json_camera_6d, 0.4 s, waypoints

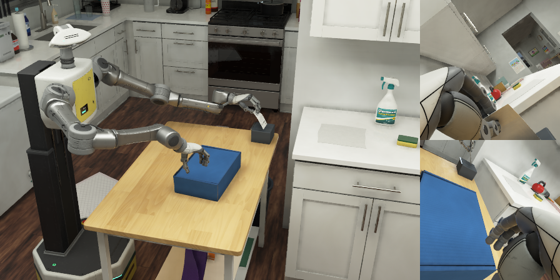R -68 114 2134, 12 84 52, 78 -40 47, 66, tips 12 10 134, 25 92 135, 6 92 135, -12 92 132. L 260 -158 2717, 70 71 10, -64 56 52, 0, tips 18 -44 133, 24 -58 134, 7 -59 135, -12 -55 131. Base. Camera 1245, 0 -89 -45
{"right": {"position": [-0.068, 0.114, 2.134], "rotation": [-0.609, -0.357, 0.708, 0.784, -0.401, 0.473], "gripper": 0.066, "thumb": [0.012, 0.010, 0.134], "index": [0.025, 0.092, 0.135], "middle": [0.006, 0.092, 0.135], "ring": [-0.012, 0.092, 0.132]}, "left": {"position": [0.260, -0.158, 2.717], "rotation": [-0.316, 0.431, -0.845, -0.645, 0.556, 0.525], "gripper": 0.000, "thumb": [0.018, -0.044, 0.133], "index": [0.024, -0.058, 0.134], "middle": [0.007, -0.059, 0.135], "ring": [-0.012, -0.055, 0.131]}, "base": [0.000, 0.000, 0.000]}

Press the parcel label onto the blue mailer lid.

{"right": {"position": [-0.068, 0.114, 2.134], "rotation": [-0.609, -0.356, 0.708, 0.784, -0.401, 0.473], "gripper": 0.065, "thumb": [0.012, 0.010, 0.134], "index": [0.025, 0.092, 0.135], "middle": [0.006, 0.091, 0.135], "ring": [-0.012, 0.091, 0.132]}, "left": {"position": [0.257, -0.162, 2.710], "rotation": [-0.317, 0.430, -0.845, -0.644, 0.557, 0.525], "gripper": 0.000, "thumb": [0.016, -0.047, 0.132], "index": [0.024, -0.057, 0.134], "middle": [0.007, -0.059, 0.134], "ring": [-0.012, -0.056, 0.131]}, "base": [0.000, 0.000, 0.000]}
